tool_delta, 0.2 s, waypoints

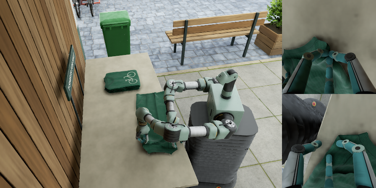R 217 1293 939, 19 98 1, -98 19 -5, 46, tips 0 -31 147, 27 16 147, -26 16 147. L -30 1245 919, -1 97 -25, -99 -5 -16, 0, tips 0 7 144, 9 -4 144, -7 -2 143. Base. Camera 2117, -2 65 76, 100 4 0

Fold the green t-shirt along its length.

R500501508500500501501t500500500i500500500m500500500 L500500500500500500521t500480486i472515477m525512479 B500500500
